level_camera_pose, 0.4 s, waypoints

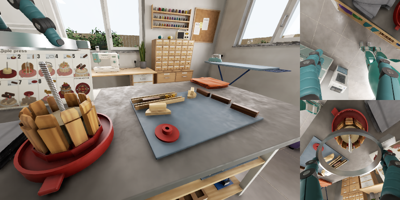R -231 -19 217, 10 96 27, -94 0 33, 126, tips 0 -81 142, 12 79 143, -12 81 142. L -402 -109 -232, 0 100 0, 74 0 67, 126, tips 0 75 145, 12 -74 147, -12 -74 147. Base. Head -42 26. Camera 1071, 0 44 90, 100 0 0
R442495304510596527406500533126t500500500i500500500m500500500 L399473192500600500574500567126t500500500i500500500m500500500 B500500500 E500500

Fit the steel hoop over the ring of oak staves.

R442497304509596528406499533126t500533509i500474508m500467509 L400473192
